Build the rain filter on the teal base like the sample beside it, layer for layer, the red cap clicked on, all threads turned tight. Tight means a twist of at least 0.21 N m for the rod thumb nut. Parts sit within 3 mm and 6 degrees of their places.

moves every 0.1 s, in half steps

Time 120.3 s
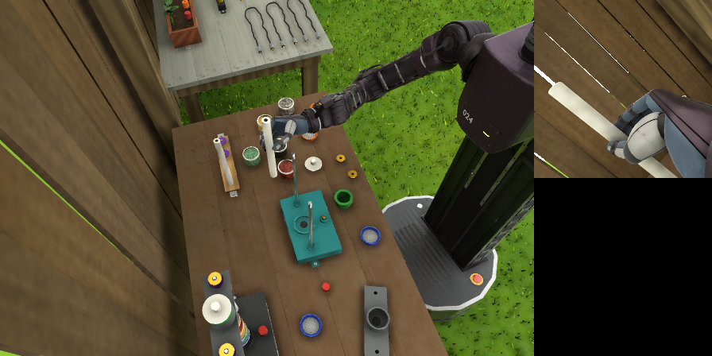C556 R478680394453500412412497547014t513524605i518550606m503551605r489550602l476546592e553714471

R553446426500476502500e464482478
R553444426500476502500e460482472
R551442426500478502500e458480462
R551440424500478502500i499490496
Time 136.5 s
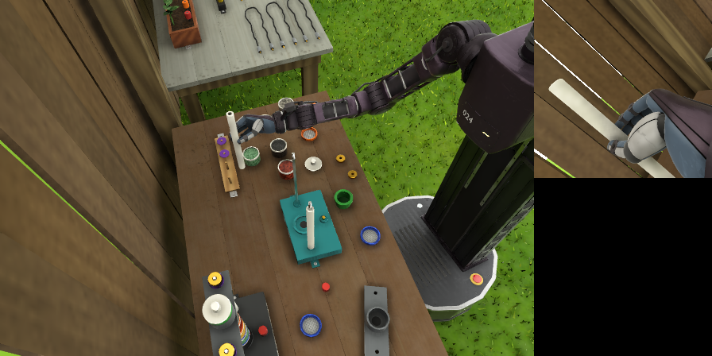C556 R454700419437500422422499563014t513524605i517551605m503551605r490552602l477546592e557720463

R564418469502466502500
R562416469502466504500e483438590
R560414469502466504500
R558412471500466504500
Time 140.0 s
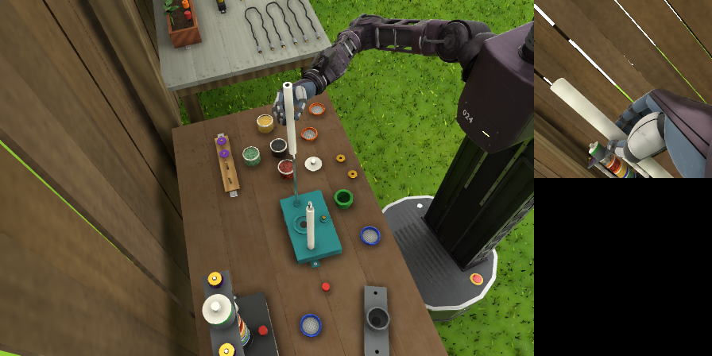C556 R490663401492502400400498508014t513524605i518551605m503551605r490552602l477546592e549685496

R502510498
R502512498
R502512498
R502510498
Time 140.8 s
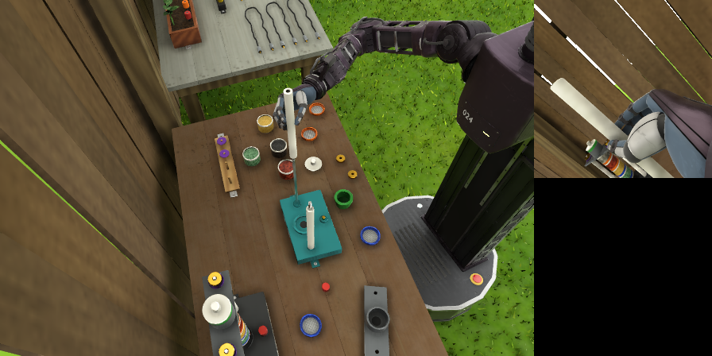C556 R490667401492502400400498508014t513524605i518551605m503551605r490552602l477546592e550687496

R500534498t500504499i500499500m501500500r499498500
R500574498t500506498i500497499m500499499r499494500
R502598498t500511497i500494498m500497499
R502606498t501514496i499492497m500496498r501498499
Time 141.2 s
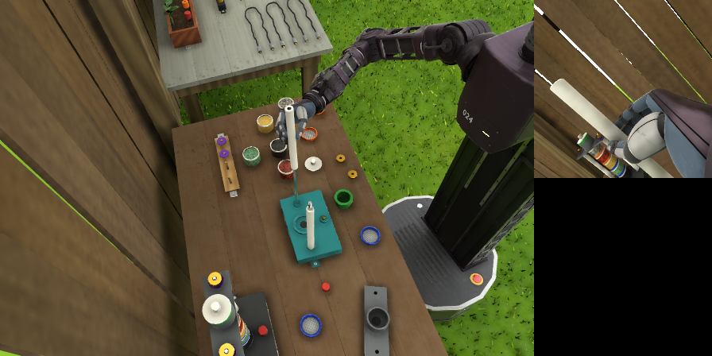C556 R490680401492502400400498508015t513524604i518551605m503551605r489550603l477546592e555695495

R502612498t501515496i499493498m500496499r501497499
R502612498
R502612498t501514496r500498499
R502608498r500497499
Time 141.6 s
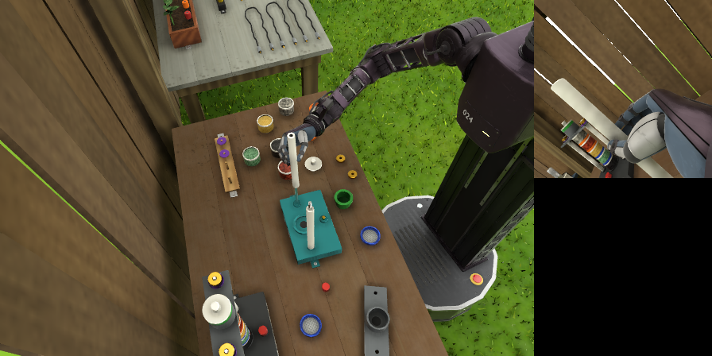C556 R490706401492502400400497508014t513525604i517551606m503551605r489550603l477546592e563707490

R502602496
R502588498
R502574498
R502558498
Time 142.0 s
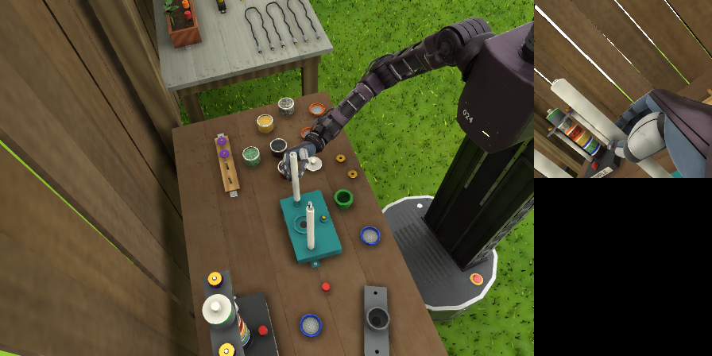C556 R490723401492502400400497508014t513525604i517551606m503551606r489550603l477546592e566713484

R502538496
R502524498
R500512498
hold
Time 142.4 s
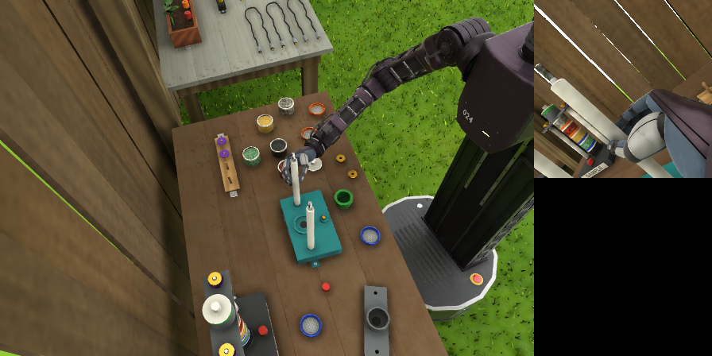C556 R490729401492502400400497508014t513525604i517551606m503551606r489551603l477546592e567715482

R502500496
R502500498
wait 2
Rt500510498i500495499m500497499r501497499
Rt500503499i500498499m500499499r500499500
R502498498t500499500i500501500m500501500r500501500l500501500
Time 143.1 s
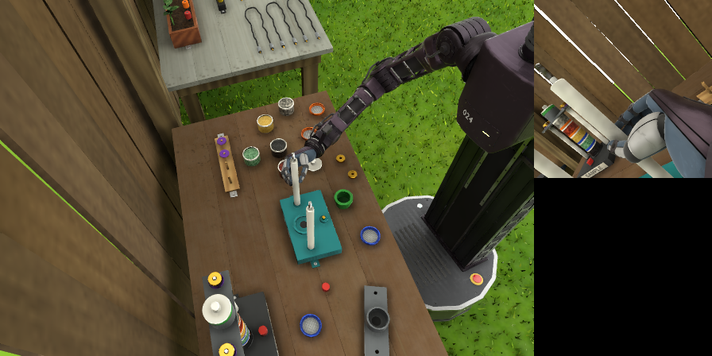C556 R490729401492502400400497508015t513524605i517552606m503552605r489551603l477546592e567715482

R502498500502502500500t500497500i500503500m500503500r500503500l500504500
R502498514502500500500t500495500i500505500m500505500r500504499l500505500
R504498532t500489500i500512500m500512500r500514499l500515500
R510502548502498500500t500493500i500510500m500510500r500512500l500512500e514482534
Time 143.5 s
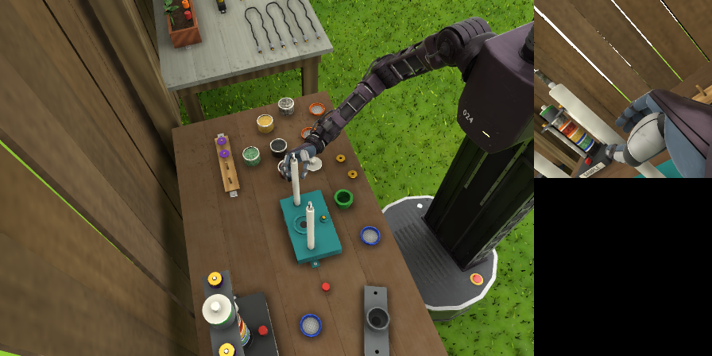C556 R490729404492503400400498508026t513518605i517557606m503557606r489556602l477553592e568714485

R518504554504498500500r500508500
R534510536510498498500l500507499
R550516512518496498500
R566524483526494500500
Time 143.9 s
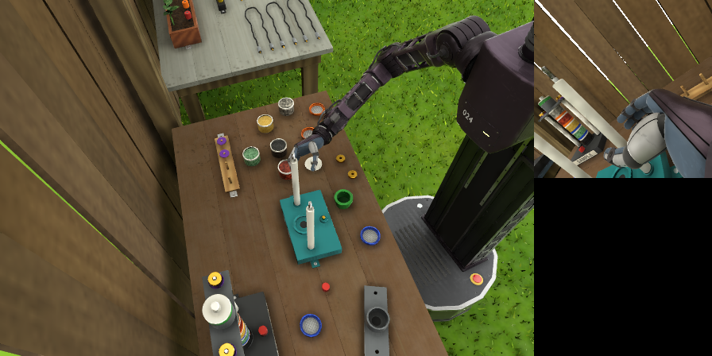C556 R499732411494513401400498506037t512514605i517564606m503564606r489564602l476565592e573710492

R578530463532492500500t500501500m501500500
R582532449536492498500
R573532441536492498500
R563528433536492500500
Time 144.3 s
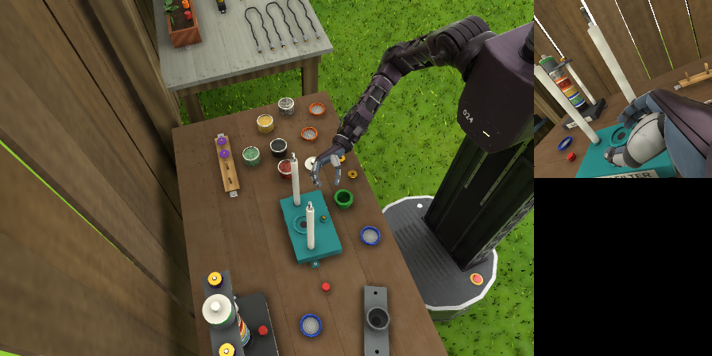C556 R515740401500538407400498500036t513515605i517564606m504564606r489564602l476566591e578710494

R549524426536492502500
R535522422536492502500e458518460
R525518418538490500500e444520446
R513516418538490500500e441524433
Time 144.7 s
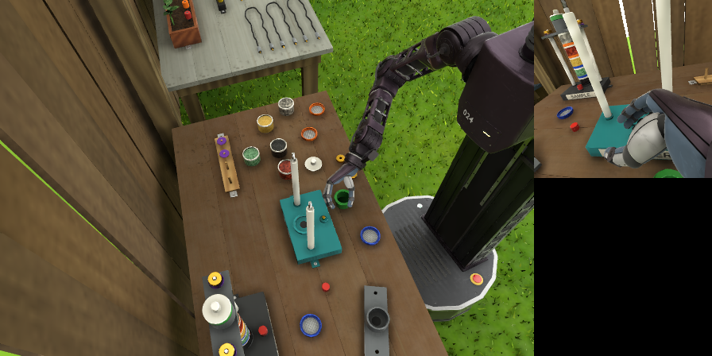C556 R522745385505561421400499493036t513515605i517564606m504564606r489564602l476566591e571715485

R509514416536490502500e445526420
R505512418536492504500e447522412
R501512420536490504500
R499512422536490504500
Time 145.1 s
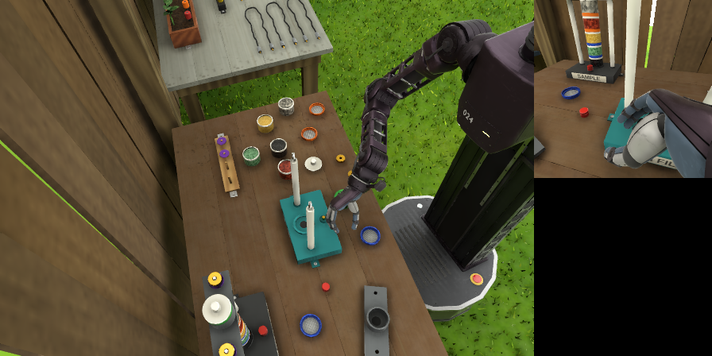C556 R523748370507577437401499487036t513515605i517564606m504564606r489564602l476566591e560720466

R495512426536488504500
R491512428536488506500
R485514432534488508500
R477514434534486508500
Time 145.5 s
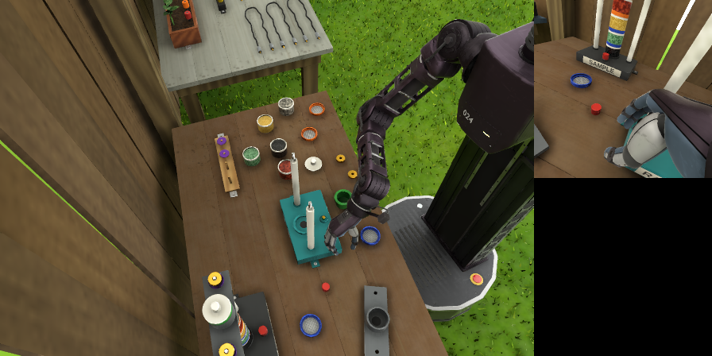C556 R520752354508592463403500477036t513515605i517564606m504564606r489564602l476566591e552720445

R471514436534486508500
R467514434532484510500
R465516436532484510500
R461520440530484512500
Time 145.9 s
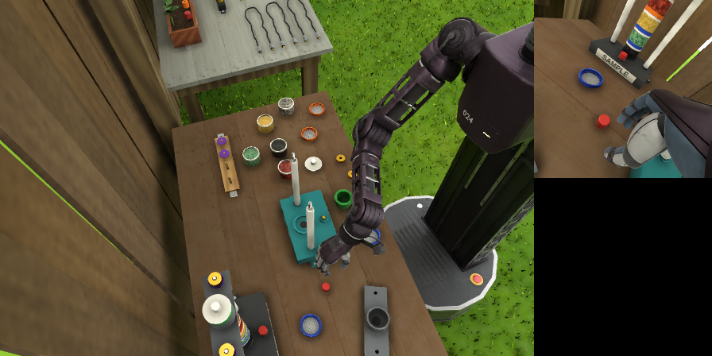C556 R513756342505599487406500466036t513515605i517564606m504564606r489564602l476566591e546714425

R464522444526486512500
R472524460520490510500e495464432
R484522476512492506500e496472454
R492514490e496486478
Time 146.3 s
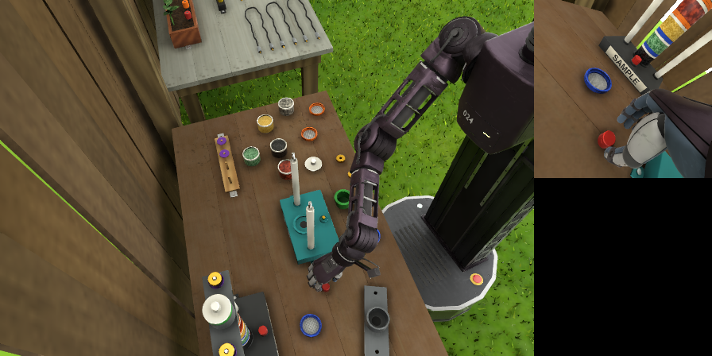C556 R507761335500600500409500459036t513515605i517564606m504564606r489564602l476566591e545706411

hold
R502500500500500500500
hold
R502502500i500499500m500499500r500499500l500499500
R502518500e500498496
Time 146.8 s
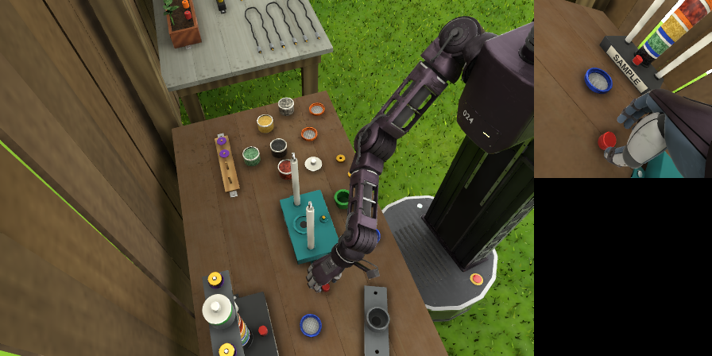C556 R507761334500600500409500459036t513515605i517564606m504564606r489564602l476566591e545706410

R502532500e500496492
R502530500e500494492
R502520502e498494496
R502510502e496494498
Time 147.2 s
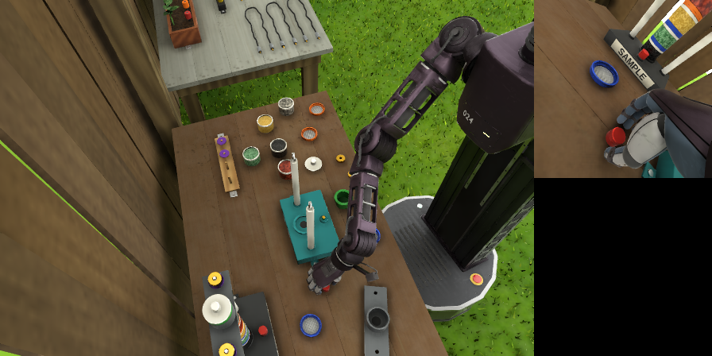C556 R507766334500600500409500459035t513515605i517563606m504563606r489564602l476565591e545705408

R500506500e498496496
Re500498496
R502500500
hold
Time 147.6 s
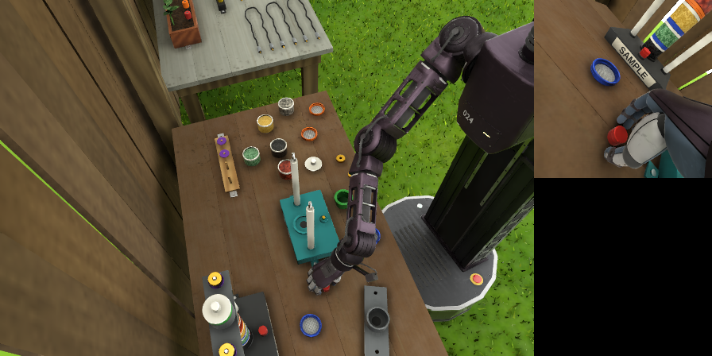C556 R507768335500600500409500459035t513515605i517563606m504563606r489564602l476565591e544704408

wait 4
R502500502
hold
hold
hold
Rt500505500i500494500m500494500r500495500l500494500
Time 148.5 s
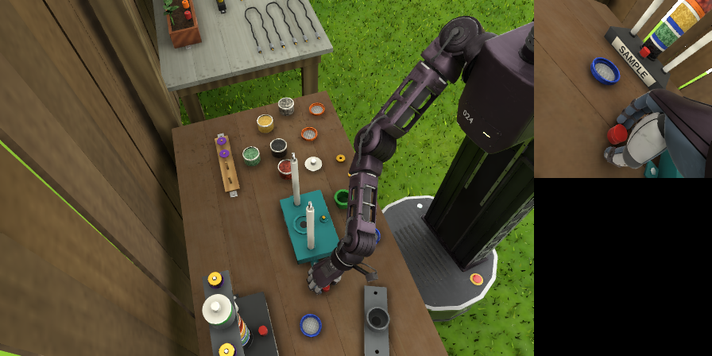C556 R507768335500600500409500459035t513515605i517563606m504563606r489563602l476565591e544704408

hold
Rt500505500i500493500m500494500r500494500l501494500
Rt500505500i500493500m500494500r500494500l501494500
Rt500505500i500493500m500494500r500494500
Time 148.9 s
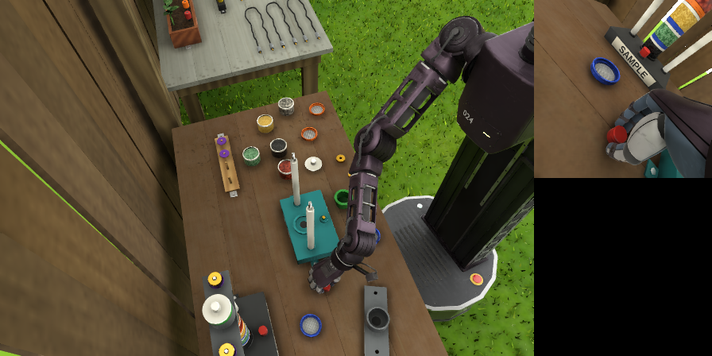C556 R507768335500600500409500459020t513522605i517554606m504555606r489556602l477557592e544704408

Rt500505500i500493500m500494500r500494500l500495500
Rt500500499i500498500m500494500r500494500l500496500
Rt500499500i500499499m500494500r500494500l500496500
Rt500503499i500495498m500499499r500492500l500493500
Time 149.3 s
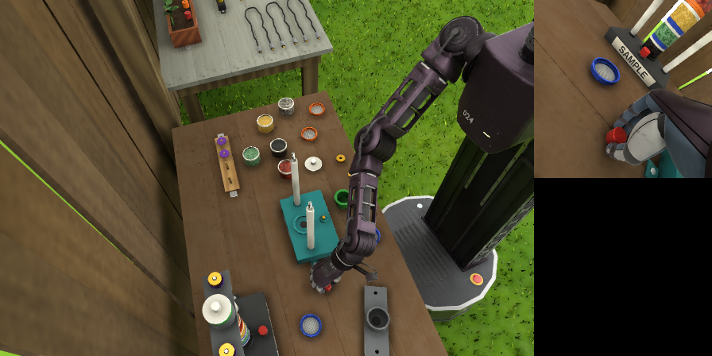C556 R507768335500600500409500459017t512520605i518552606m504549606r489548603l477551592e544704408

Rt501510499i500493499l500493500
Rt501514497i500492499m500500499
Rt501512497i500493498m500498499
R500490500i499492497m500497499
